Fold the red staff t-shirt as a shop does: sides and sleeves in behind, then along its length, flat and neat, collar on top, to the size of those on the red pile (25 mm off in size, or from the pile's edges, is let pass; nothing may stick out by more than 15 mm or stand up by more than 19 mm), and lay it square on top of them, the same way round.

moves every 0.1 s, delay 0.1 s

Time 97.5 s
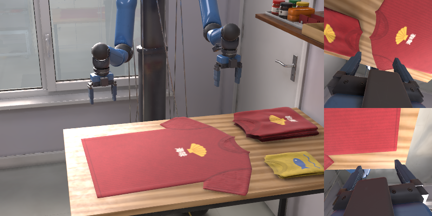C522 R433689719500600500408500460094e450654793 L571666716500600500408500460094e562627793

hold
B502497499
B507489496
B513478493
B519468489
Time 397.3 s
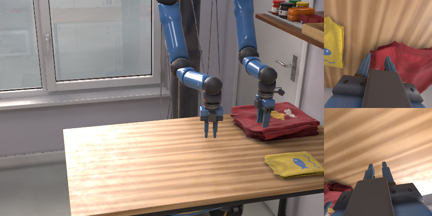C522 R551714682501600500400501500025e522661756 L613712710500600500472500596043e607656790

hold
L499500500
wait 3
L500501500501500500496
L500504500502500500500
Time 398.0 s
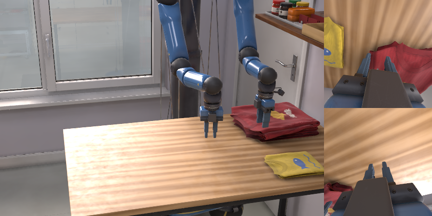C522 R551714682500600500400500500025e522661756 L613712710500600500472500596043e607656789

L500508500503500500500
L500510500503500501500
L501510499502500501500
L501511499
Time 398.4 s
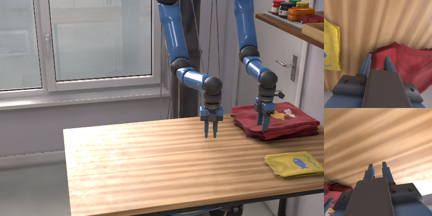C522 R551714682501600500400501500025e522661756 L613716710499600505472495596039e608654787

L501510499
L500509499
L500507499
L500505500500500500495
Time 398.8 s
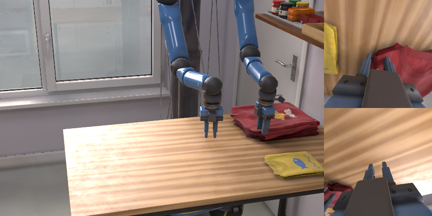C522 R552714682500600500400500500025e522661756 L614721709499600505472495596039e608653785

L500503501
L500501502500500500491
L499500503
L499500503500500500494
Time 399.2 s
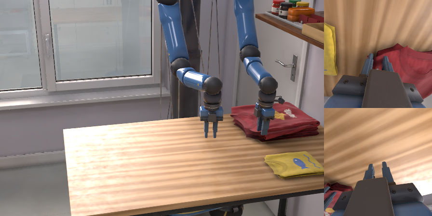C522 R551714682500600500400500500025e522661756 L614722710499600505472495596030e608652785

L499500502
L499500502500500500496
hold
L500500502500500500495
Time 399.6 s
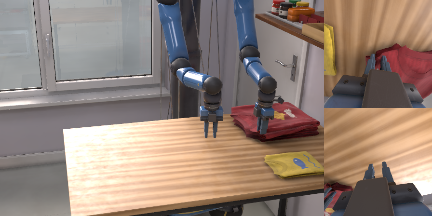C522 R551714682501600500400501500025e522661756 L613722711499600505472495596020e608653786

L500500503
L499501503500500500497
hold
L499500501500500500494
